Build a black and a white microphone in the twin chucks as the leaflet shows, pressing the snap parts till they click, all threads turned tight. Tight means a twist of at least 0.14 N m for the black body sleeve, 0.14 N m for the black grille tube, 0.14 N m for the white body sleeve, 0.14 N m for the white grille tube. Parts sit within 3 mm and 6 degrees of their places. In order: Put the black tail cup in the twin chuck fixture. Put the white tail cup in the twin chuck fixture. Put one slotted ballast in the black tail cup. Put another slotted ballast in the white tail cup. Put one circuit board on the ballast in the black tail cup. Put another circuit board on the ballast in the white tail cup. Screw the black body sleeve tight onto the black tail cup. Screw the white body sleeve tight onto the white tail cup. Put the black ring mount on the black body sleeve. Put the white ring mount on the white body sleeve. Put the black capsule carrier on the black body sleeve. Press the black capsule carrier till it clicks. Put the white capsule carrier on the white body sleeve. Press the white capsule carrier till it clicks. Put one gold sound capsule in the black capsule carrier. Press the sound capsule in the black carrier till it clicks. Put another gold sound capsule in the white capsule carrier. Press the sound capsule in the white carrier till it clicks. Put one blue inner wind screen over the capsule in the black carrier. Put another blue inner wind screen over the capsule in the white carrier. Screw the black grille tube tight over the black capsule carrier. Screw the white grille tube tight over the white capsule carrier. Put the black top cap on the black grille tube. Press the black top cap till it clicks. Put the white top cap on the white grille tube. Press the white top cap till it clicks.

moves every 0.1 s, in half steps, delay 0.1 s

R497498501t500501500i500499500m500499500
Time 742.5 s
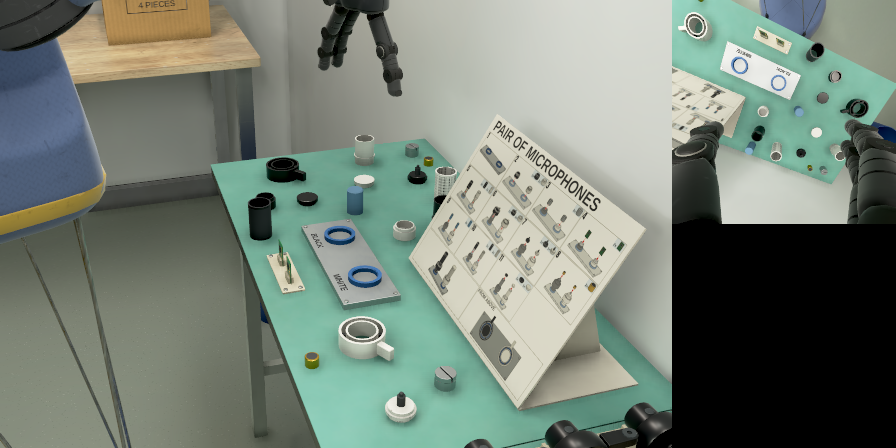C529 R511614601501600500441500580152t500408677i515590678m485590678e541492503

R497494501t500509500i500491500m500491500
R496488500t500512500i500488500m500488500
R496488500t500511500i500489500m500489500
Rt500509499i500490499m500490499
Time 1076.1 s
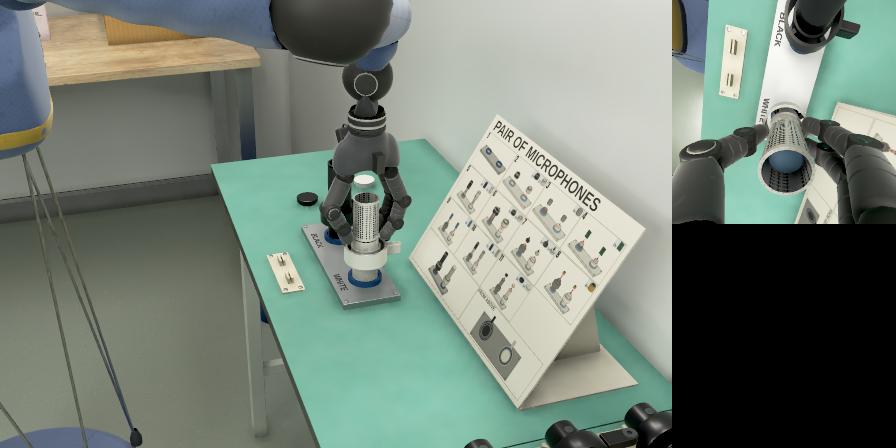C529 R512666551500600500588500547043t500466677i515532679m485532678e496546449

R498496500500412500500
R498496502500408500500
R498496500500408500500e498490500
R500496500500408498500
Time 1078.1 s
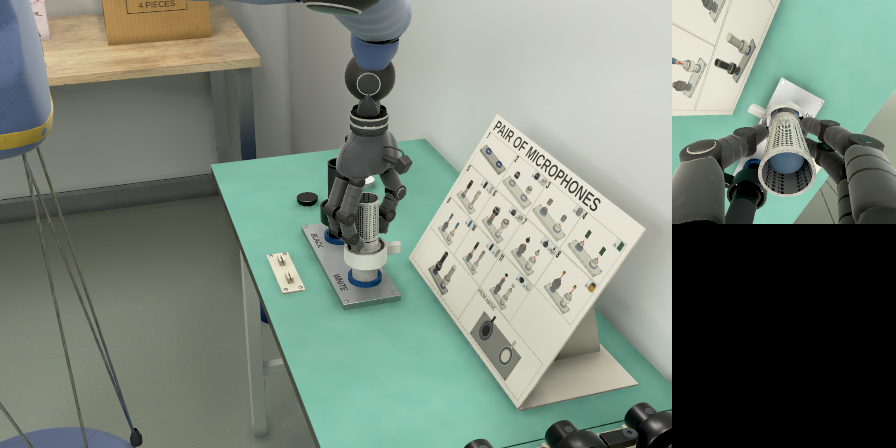C529 R513665551500600500437500422043t500466677i515532679m485532678e499534454

R496498501502404500500
R495496503502402500500
R496498501500404500500e501488504
R496496501500404500500
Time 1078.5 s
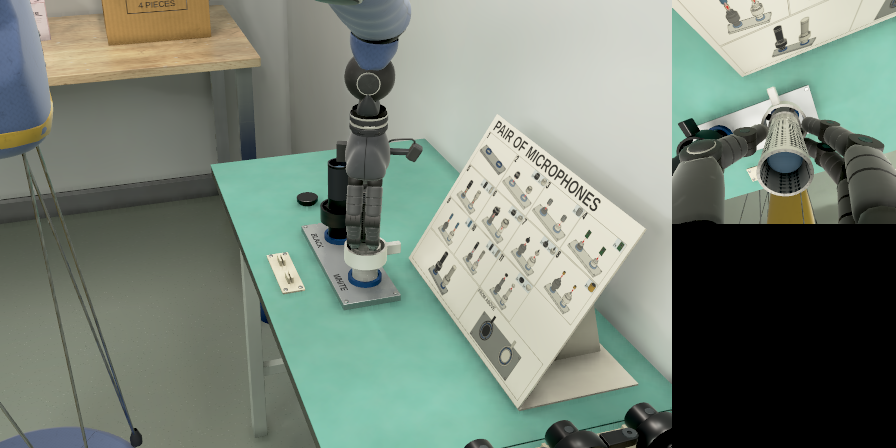C529 R512665551500600500506500400043t500466677i515532679m485532678e499531455

R496496501500404500500
R496498499500404500500e501488504
R496498499502406498500
R498496502502432498500
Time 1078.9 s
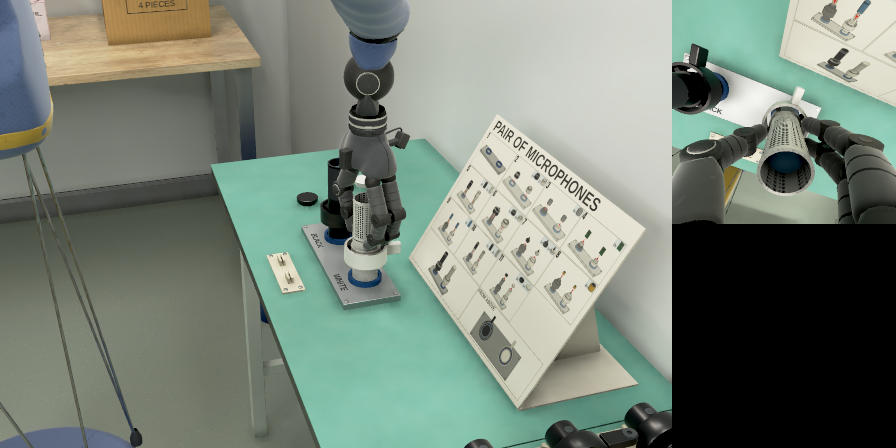C529 R512666551500600500564500423043t500466677i515532679m485532678e500529457

R496496499500472500500
R498496502
hold
Rt500499500i500501500m500501500
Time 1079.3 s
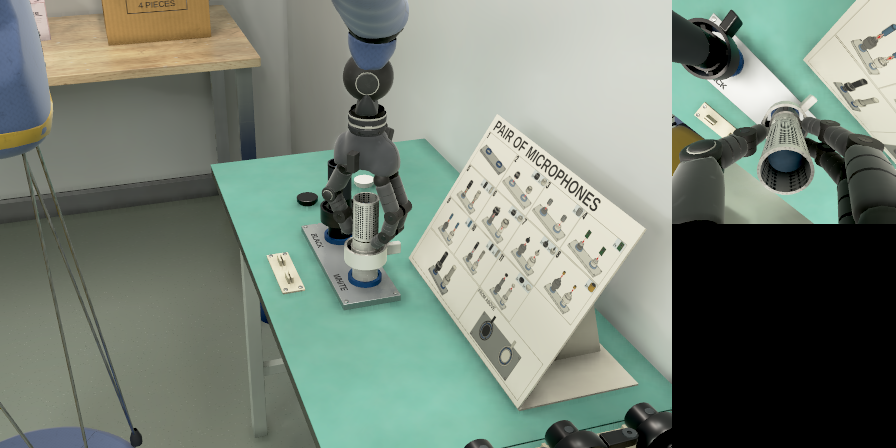C529 R512665551500600500585500447043t500466677i515532679m485532678e500528457

R498500502500528500500
R498502502500568500500e499512496
R498504500498590500500t500499500m500501500
R498504502498594500500
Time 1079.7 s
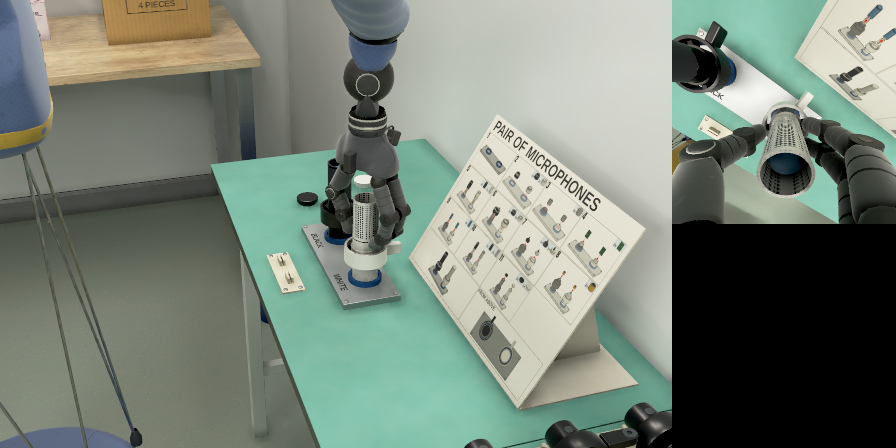C529 R512666551500600500562500422045t500466677i515533679m485533678e500530456

R498504502500566500500
R498500502500528500500
hold
hold
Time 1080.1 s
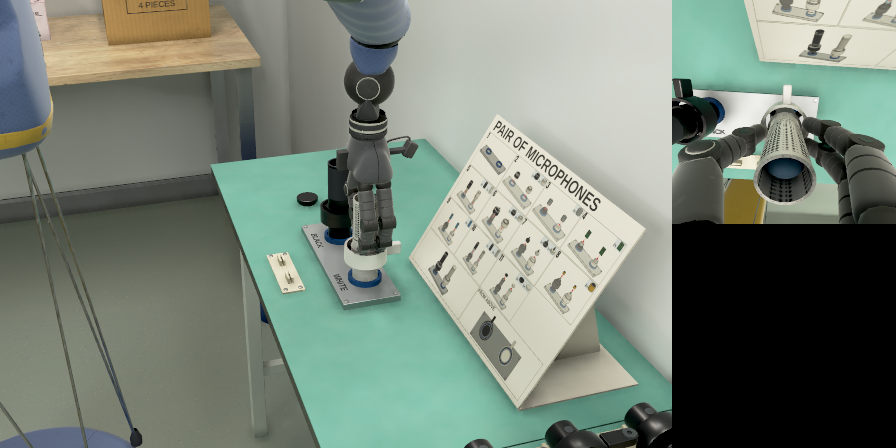C529 R512667551500600500527500404046t500465677i515533679m485533678e499532456

Rt500502500i500497500m500498500
R499498504t500505500i500494500m500495500
hold
Rt500505500i500494500m500495500
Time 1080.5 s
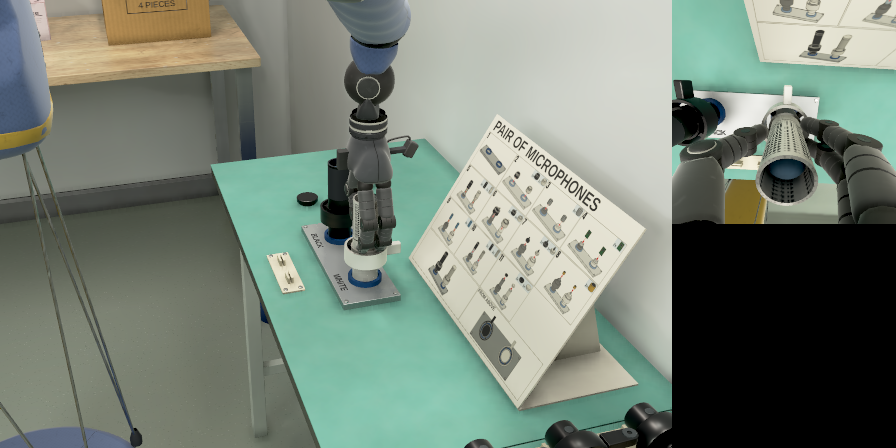C529 R512667551500600500528500404038t500469677i515529679m485530678e500532456

Rt500505500i500498500m500499500
Rt500501500i500498499m500499500
Rt500503499i500496498m500496499
Rt500506498i500493498m500494498
hold
Rt500507498m500494498
R498494502m500494499e499494496
hold
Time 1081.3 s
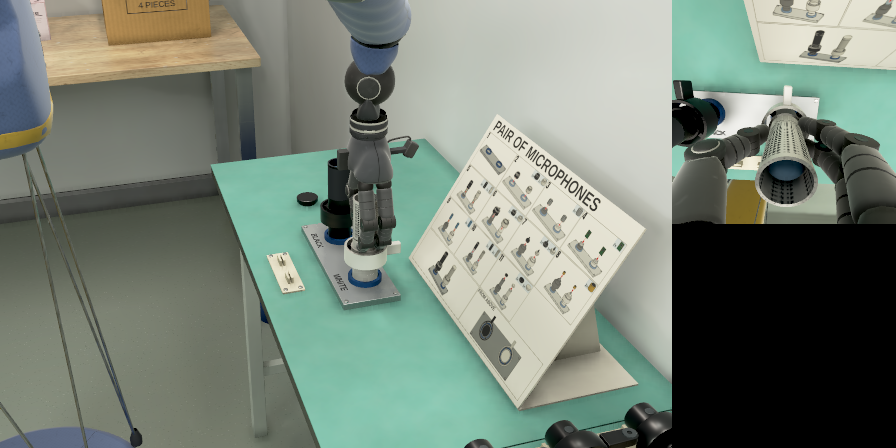C529 R512667551500600500528500404034t500471677i515527678m485528678e500532456

R498492502
R496490501
hold
R498492502
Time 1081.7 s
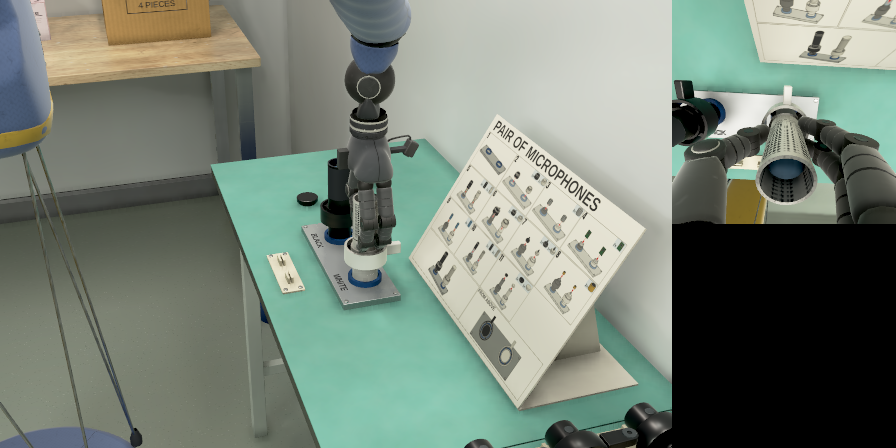C529 R512667551500600500528500404034t500471677i515527678m485528678e500531456

R498492502
hold
Rt500505499i500495499m500496499
R498494502t500502500i500498500m500499500
R498496502t500499500i500501500m500501500
Rt500498500i500502500m500502500
Rt500496500i500503500m500503500
Rt500495500i500504500m500504500
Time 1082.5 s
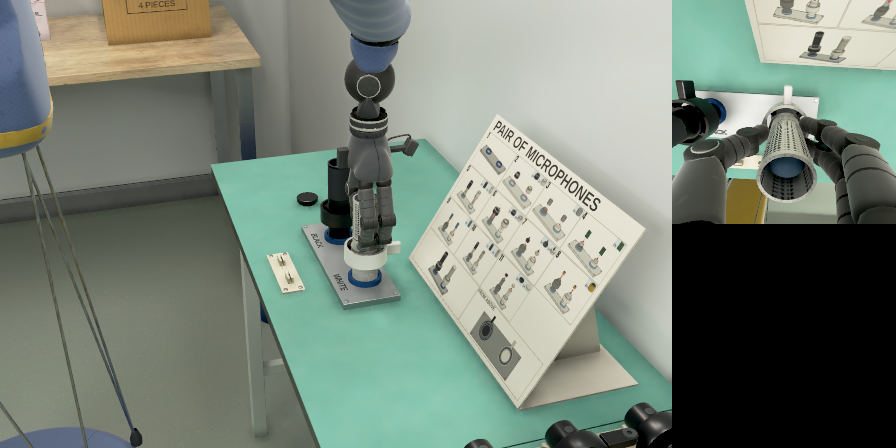C529 R512666551500600500528500404039t500469677i515530679m485531679e500531456

Ri500505499m500504499
Ri500503499m500502499
hold
R496498499500494500500
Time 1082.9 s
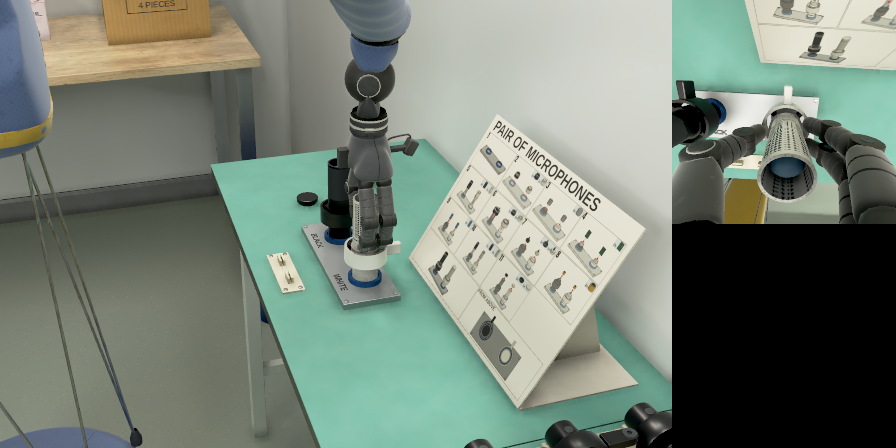C529 R512667551500600500528500404046t500465677i515533678m485534678e500531456

R496496499500460500500
R496492501500424498500
R496492501500408498500e500484502
R494492499500412500500e499482504
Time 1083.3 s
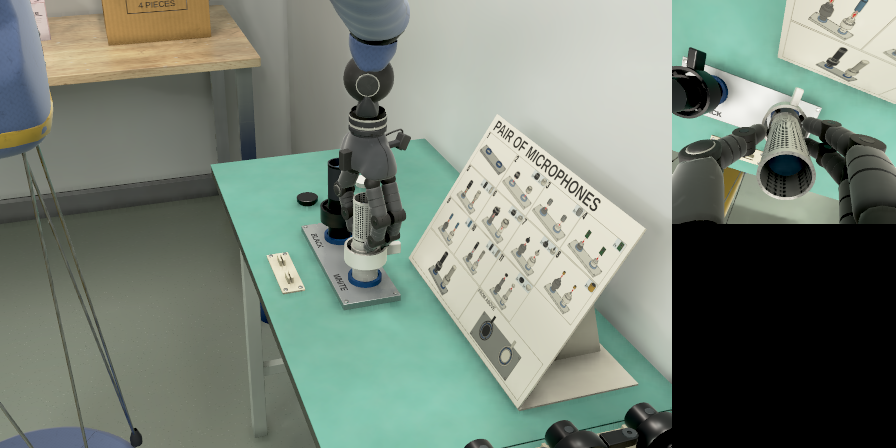C529 R512666551500600500569500427046t500465677i515534678m485534678e500529457

R496494499500444500500
hold
hold
hold
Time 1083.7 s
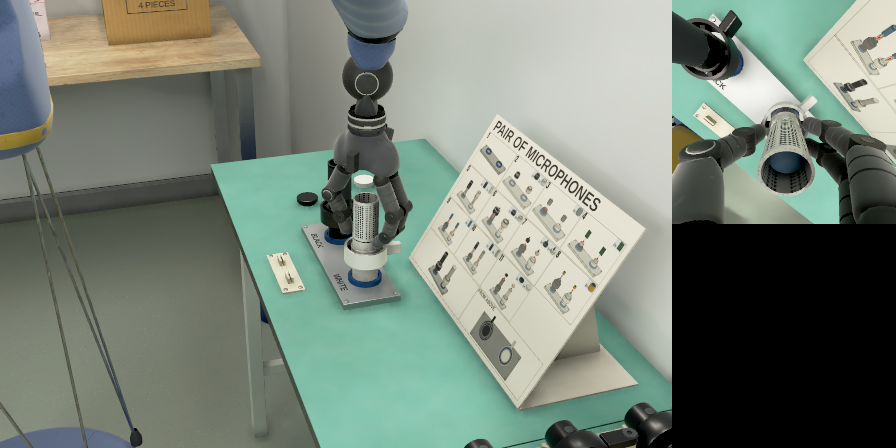C529 R512666551500600500584500446046t500465677i515534678m485534678e500527457

R496496501500500500500t500506500i500495500m500495500
R496496499
Rt500506500i500495500
R498498502500506500500t500506500i500495500m500495500
R498498502500528500500t500501499i500499500m500495500
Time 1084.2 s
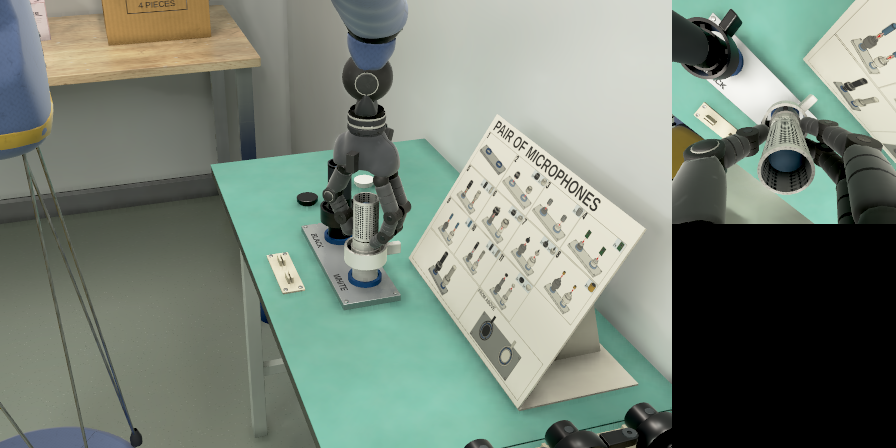C529 R512665551500600500584500446037t500470677i515529678m485529678e499528457

R498498502500556500500
R498498502500578500500t500503499i500498500m500500499e497512491
R500498502498588500500m500501500
R500498502498592500500
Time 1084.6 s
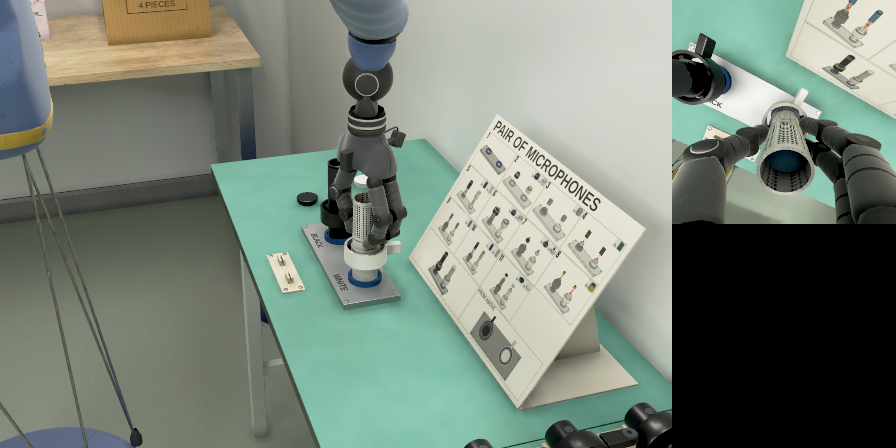C529 R512666551500600500552500414036t500470677i515529678m485528678e499530456

R500498502500594500500i500499499e497518493
R500498500500594500500
R500498500500594500500
R500498500500594500500e497514493
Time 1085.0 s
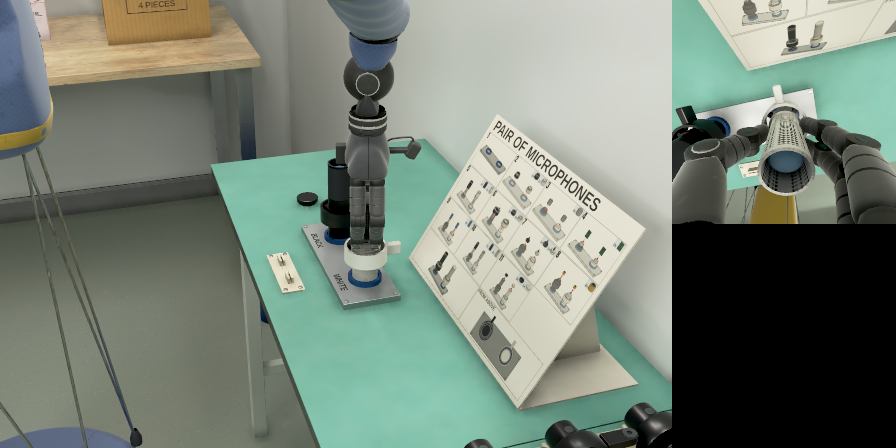C529 R512666551500600500483500401036t500470677i515529678m485529678e499533454

R500498498498594500500
R500498500498592500500
R498498500500594500500i500499500m500499499e496516491
R498498498500594500500m500498499
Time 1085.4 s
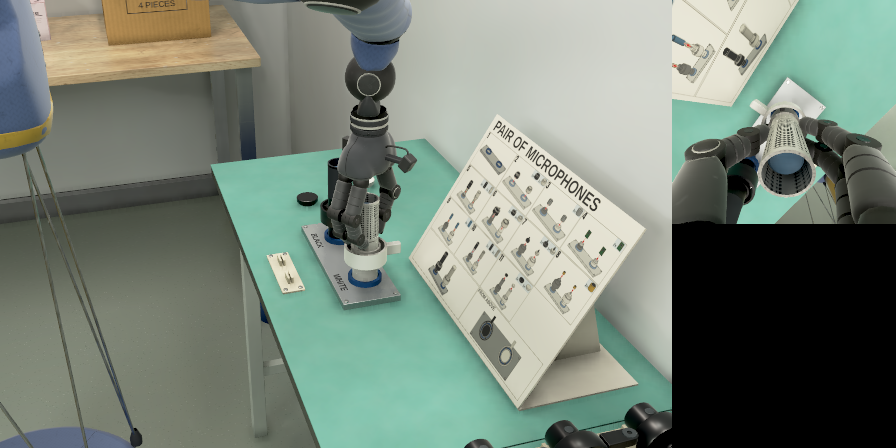C529 R513666551500600500423500436036t500471677i515529678m485529678e498536453

R496498499500594500500
R496498499498592500500e499512496
R498496500498592500500
R498496500500594500500
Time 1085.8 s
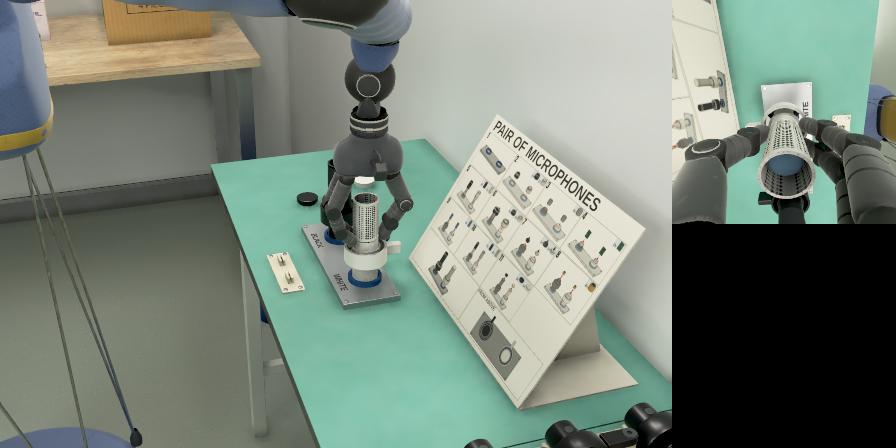C529 R513666550500600500400500502036t500471677i515528678m485529678e498538452

R496498499500594500500e496512491
R496498499500594500500
R496498499500594502500
R496498499500592502500
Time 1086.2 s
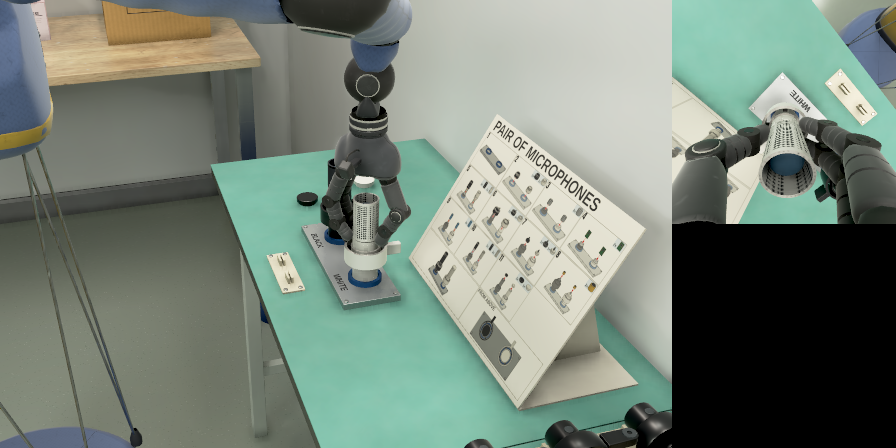C529 R512666550500600500426500567035t500471677i515529678m485529678e497541450

R496498499498594500500
R496496501498594500500e500504498
R496496501500594500500
R496498501500592500500e499506496
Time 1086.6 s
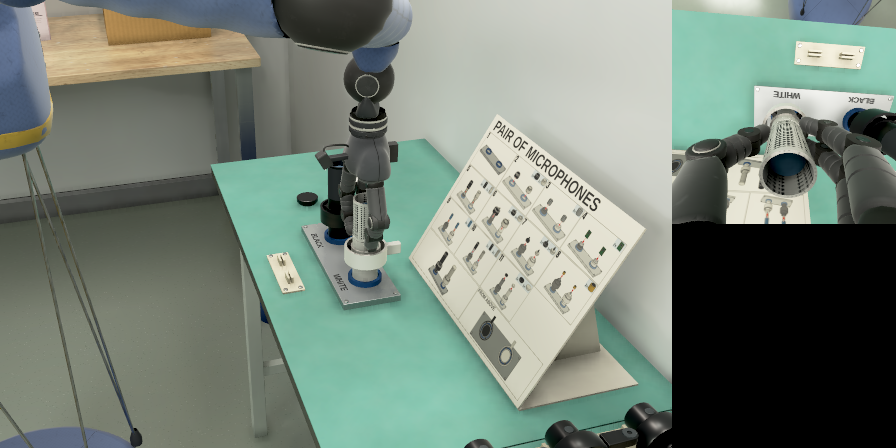C529 R512666550500600500488500599035t500471677i515529678m485530678e497543450

R496498499498590500500
R496498501498588500500
R496498501500576500500
R498496502500558500500
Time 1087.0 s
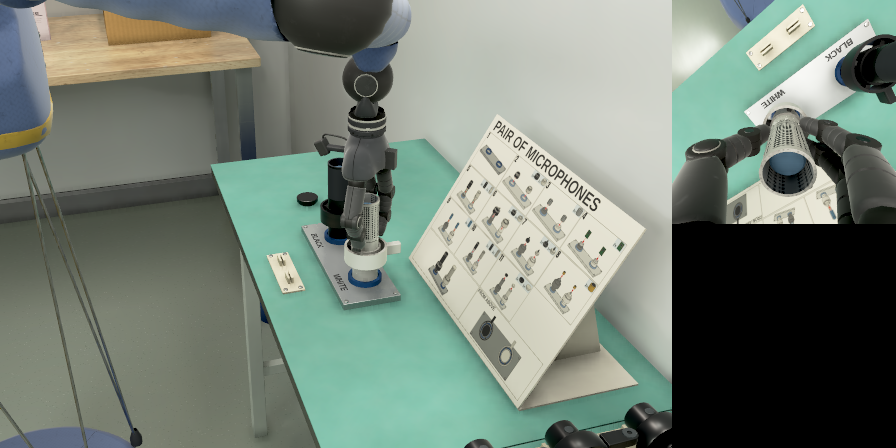C529 R512666550500600500553500585035t500472677i515529678m485530678e497545449

R498498502500542500500e500498500
R498498502500526500500
R496496501500512500500
hold
